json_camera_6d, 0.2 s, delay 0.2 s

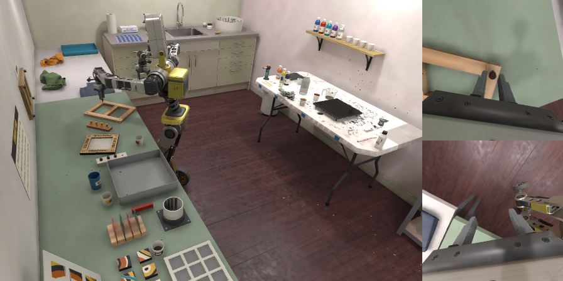R -562 -507 2426, -6 83 56, 95 22 -22, 70. L -846 -337 2255, -11 82 57, 27 -53 81, 24. Base. Camera 1097, 6 -83 -56
{"right": {"position": [-0.562, -0.507, 2.426], "rotation": [0.300, -0.521, 0.799, 0.952, 0.217, -0.215], "gripper": 0.070}, "left": {"position": [-0.846, -0.337, 2.255], "rotation": [-0.957, -0.240, 0.166, 0.272, -0.527, 0.805], "gripper": 0.024}, "base": [0.000, 0.000, 0.000]}

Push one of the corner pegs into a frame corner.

{"right": {"position": [-0.562, -0.507, 2.426], "rotation": [0.300, -0.521, 0.799, 0.952, 0.217, -0.215], "gripper": 0.070}, "left": {"position": [-0.845, -0.342, 2.251], "rotation": [-0.960, -0.204, 0.191, 0.272, -0.531, 0.803], "gripper": 0.024}, "base": [0.000, 0.000, 0.000]}
